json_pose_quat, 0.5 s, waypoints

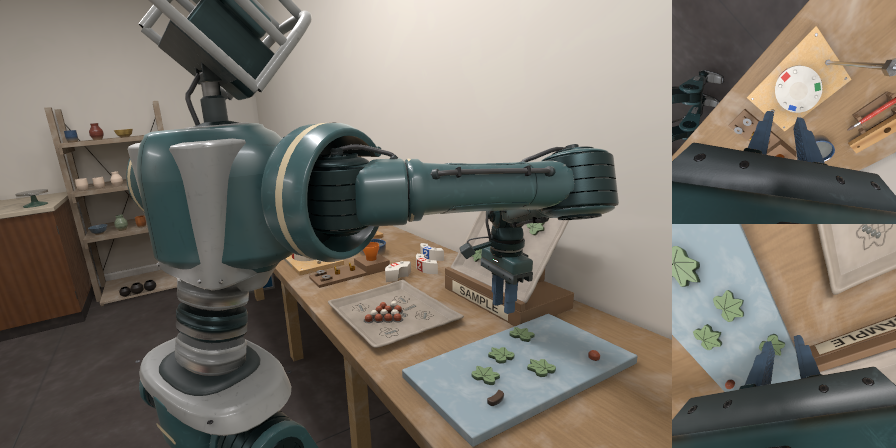R 491 -292 91, 1 1 -100, 55 83 2, 29. L 591 460 222, 1 -1 -100, 99 17 1, 30. Base. Camera -326 -569 528, 70 66 -27, 66 -75 -8
{"right": {"position": [0.491, -0.292, 0.091], "rotation": [0.001, 0.289, 0.957, 0.008], "gripper": 0.029}, "left": {"position": [0.591, 0.460, 0.222], "rotation": [0.005, 0.644, 0.765, 0.000], "gripper": 0.030}, "base": [0.000, 0.000, 0.000]}

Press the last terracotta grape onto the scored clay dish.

{"right": {"position": [0.496, -0.471, 0.073], "rotation": [0.003, 0.499, 0.866, 0.005]}}
